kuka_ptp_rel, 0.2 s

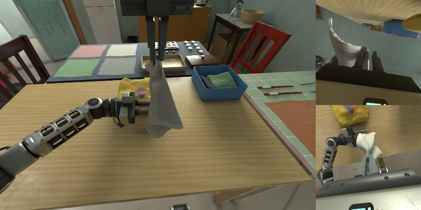R joints 128 19 -96 92 -56 95 74, 385 -33 1117, 3 0 -100, -2 -100 0, 7. L joints 41 32 -58 88 137 -47 -95, 441 -30 894, -2 -100 -5, 99 -3 12, 23. Torso joints 359. Base. Head -6 46. Camera 120 -8 1233, 69 -7 -72, -10 -99 0

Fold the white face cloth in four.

R: GRIP(5.5)
L: GRIP(0.0)
